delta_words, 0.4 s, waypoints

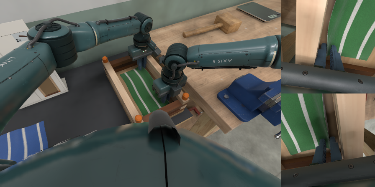R 99 464 304, 0 100 0, 88 1 48, 11. L 5 465 491, 0 100 0, -88 0 -48, 10. Base. Head 7 54. Camera 506, 0 81 58, 100 0 0

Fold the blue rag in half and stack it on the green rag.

R left 3 up 9 near 1 tipaway 0 open 3 L left 4 up 10 near 2 tipaway 0 open 4 B500500500 E500500
